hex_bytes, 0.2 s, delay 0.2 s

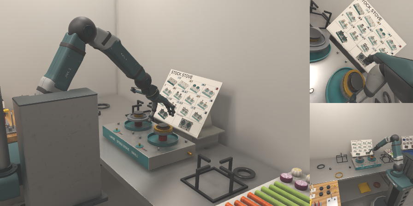R 34 505 1432, 3 100 2, 76 -3 65, 96, tips 15 -23 117, 21 116 118, 4 116 120. Base. Camera 695, 0 29 96, 100 -1 0

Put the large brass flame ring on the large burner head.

A6D7B87FC8147FC6D20007F28077FA800800800800800800800800800
